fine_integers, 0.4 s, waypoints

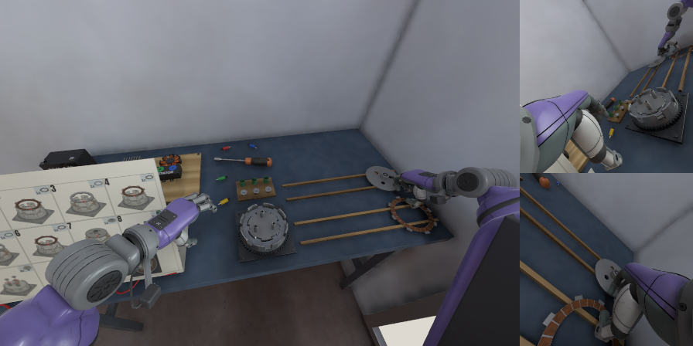R 371 -563 25, 0 -10 -99, 100 -5 0, 19, tips 17 23 107, 17 70 108, 6 44 74, -10 40 66. L 383 59 113, 28 -26 -92, -67 63 -39, 70, tips 15 -4 125, 21 -89 125, 4 -89 125, -12 -90 122. Base. Camera 132 -20 539, 65 -17 -74, -25 -97 0
37099,-56345,2470,22239,21101,-1137,1876,1663,2326,10658,1693,7029,10756,619,4375,7375,-987,4001,6556,38266,5933,11283,-11709,26902,-5414,6988,1504,-424,12457,2098,-8924,12542,410,-8900,12535,-1243,-9016,12159,0,0,0

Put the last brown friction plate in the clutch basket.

37095,-56291,511,22206,21127,-1147,1874,1656,2309,10657,1639,7003,10742,619,4313,7327,-988,3986,6532,38256,5954,11257,-11709,26902,-5413,7002,1523,-477,12482,2094,-8972,12526,410,-8991,12535,-1249,-9043,12157,21,-22,0
